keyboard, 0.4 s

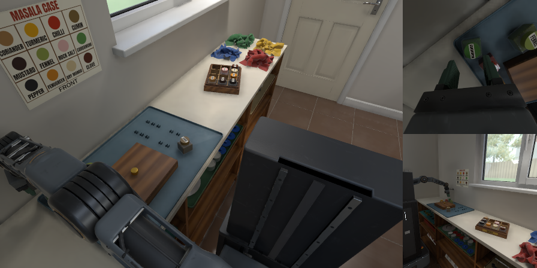R -470 598 401, -14 97 18, 77 -1 64, 50. Base. Camera 703, 1 69 72, 100 -2 0

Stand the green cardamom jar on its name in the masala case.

> a4 f13 w10
